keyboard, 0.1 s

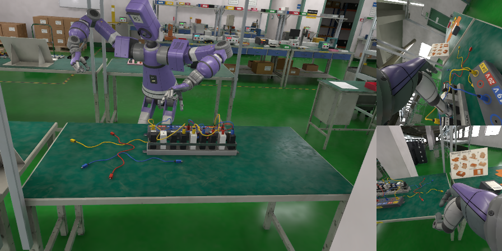R -576 425 1647, 63 77 -10, -19 3 -98, 9, tips 17 30 107, 18 64 108, 6 44 74, -10 40 66. L -49 505 1382, -10 79 -60, 90 34 29, 71, tips 15 12 123, 16 -106 123, 6 -44 74, -10 -40 66. Base. Camera 692, 3 40 91, 100 -7 0

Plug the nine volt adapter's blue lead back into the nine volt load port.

R> x1 L> d1 r1 x10 thumb 0 -11 2 index 0 12 2
